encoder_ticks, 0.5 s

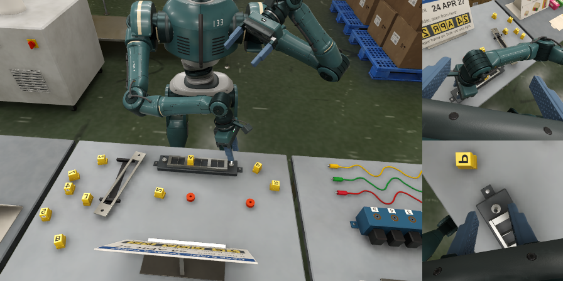R joints 60 1 -71 86 -124 88 9, 437 115 93, 11 25 -96, 92 -40 0, 42. L joints 70 51 -19 137 -83 88 30, 342 121 429, 47 -67 -58, -80 -60 5, 110. Torso joints 466. Base. Camera 1100 9 822, -71 3 -71, 2 100 2
2735,2063,1240,3023,634,3048,2149,42,2841,2625,1837,3612,1105,3047,2395,110,466,0,0,2048

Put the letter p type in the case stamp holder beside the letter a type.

2692,1933,1197,2894,475,2889,2308,42,2841,2624,1836,3612,1104,3047,2395,110,466,0,0,2048
